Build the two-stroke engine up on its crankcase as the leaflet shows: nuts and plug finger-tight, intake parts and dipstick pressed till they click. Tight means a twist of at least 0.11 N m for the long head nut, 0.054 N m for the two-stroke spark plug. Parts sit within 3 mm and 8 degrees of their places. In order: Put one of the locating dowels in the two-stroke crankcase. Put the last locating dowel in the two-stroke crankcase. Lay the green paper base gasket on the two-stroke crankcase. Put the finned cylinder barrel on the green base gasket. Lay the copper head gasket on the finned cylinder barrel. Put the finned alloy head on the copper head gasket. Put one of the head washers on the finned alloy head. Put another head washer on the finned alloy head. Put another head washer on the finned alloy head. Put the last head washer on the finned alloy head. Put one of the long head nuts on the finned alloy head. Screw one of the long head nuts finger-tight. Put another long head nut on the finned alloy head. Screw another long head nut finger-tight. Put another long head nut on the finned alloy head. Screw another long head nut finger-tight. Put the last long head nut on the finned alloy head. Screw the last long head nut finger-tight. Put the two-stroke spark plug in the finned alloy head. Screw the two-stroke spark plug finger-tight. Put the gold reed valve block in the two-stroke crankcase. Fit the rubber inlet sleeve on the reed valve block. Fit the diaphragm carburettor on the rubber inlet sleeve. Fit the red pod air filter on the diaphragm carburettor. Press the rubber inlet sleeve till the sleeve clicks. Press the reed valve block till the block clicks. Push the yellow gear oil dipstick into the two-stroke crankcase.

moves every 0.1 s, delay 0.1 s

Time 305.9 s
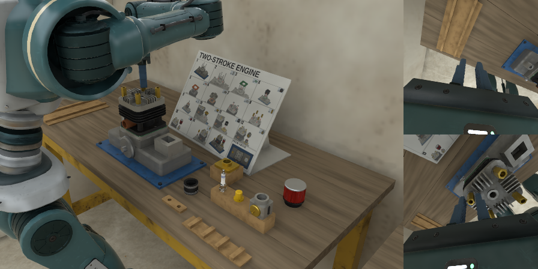C528 R453607526500600500539500408021e499545467 L376599581500600500583500445022e312550543

R500500500500444500500e500502500
R500500500500444500500
R500500500500444500500e499499501
R500500500500443500500
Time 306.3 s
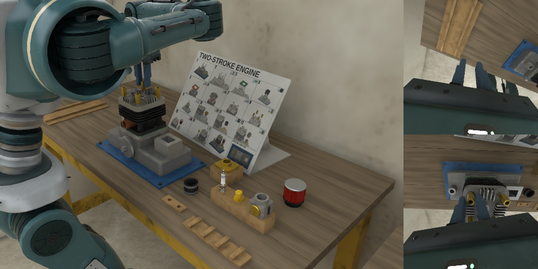C528 R453607526500600500594500466021e499546467 L376599581500600500583500445022e312551543

R500500500500443500500
R500500500500444500500
R500500500500444500500e499499501
R501500500500444500500
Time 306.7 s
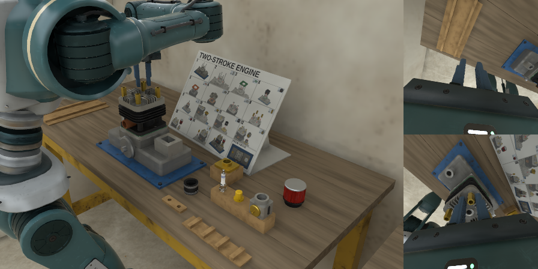C528 R453607526500600500582500557021e499547467 L376599581500600500583500445022e312550543

R500500500500444500500
R500500500500444500500
R500500500500443500500e500500500
R500500500501443500500
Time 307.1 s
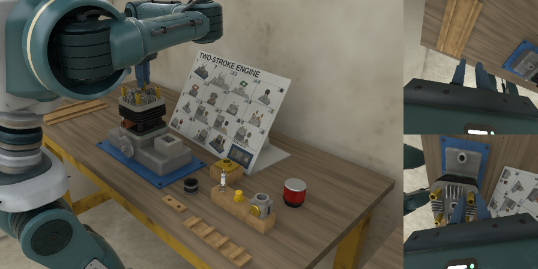C528 R453607526500600500523500597021e499547467 L376599581500600500583500445022e312550543

R500500500501450500500
R500501500500462500500
R500500500500476500479
R500500500500489500500
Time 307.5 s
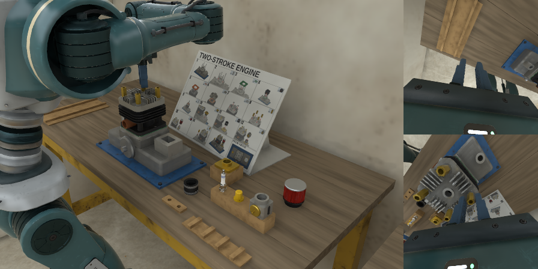C528 R453607526500600500465500594020e499548467 L376599581500600500583500445022e312550543

R500500500
hold
R500500500500506500500e500496500 Le500500501
R500500500500516500500
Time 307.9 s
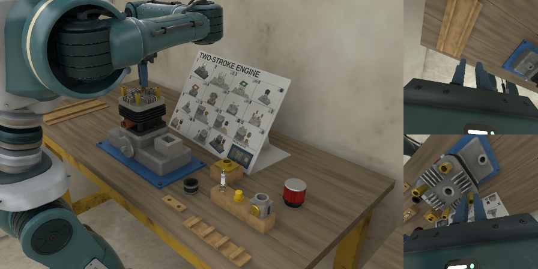C528 R453607526500600500466500594013e499548467 L376599581500600500583500445022e312550543

R500500500500530500500
R500500500500543500500
R500500500500550500500e498498502
R500500500500552500500
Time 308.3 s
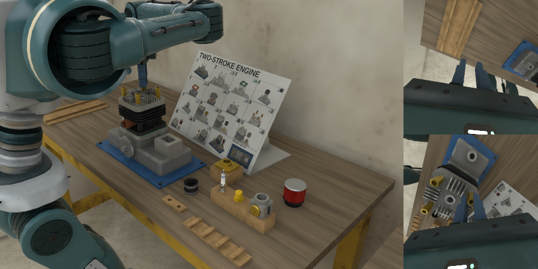C528 R453607526500600500523500597013e499547467 L376599581500600500583500445022e312550543

R500500500500552500500
R500500500500552500500e498498502
R500500500499553500500
R500500500500554500500
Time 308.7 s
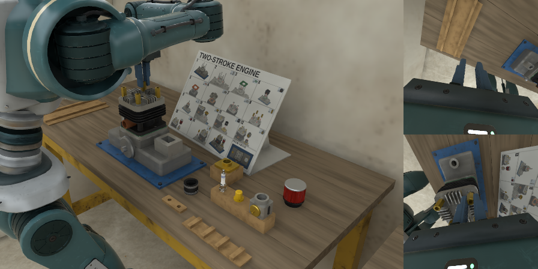C528 R453607526501600500585500553013e499547467 L376599581500600500583500445022e312550543

R500500500500553500500e500499500
R500500500500553500500
R500500500500553500500
R500500500500553501500e500497500
